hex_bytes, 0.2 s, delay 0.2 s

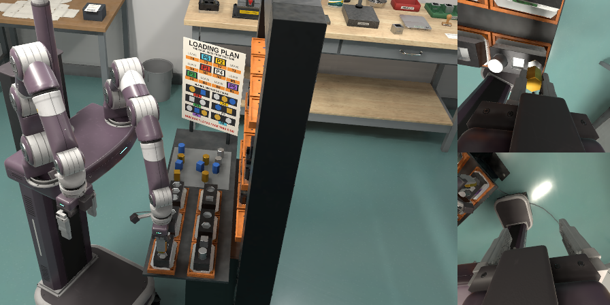R -349 1039 998, 0 100 1, -47 1 -88, 94. L -135 1294 1161, 0 100 1, -5 1 -100, 28. Base. Camera 1399, 4 60 80, 100 -7 0

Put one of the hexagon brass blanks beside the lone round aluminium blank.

7FD7FC7FE800800800000800800800800800800FFB800800800
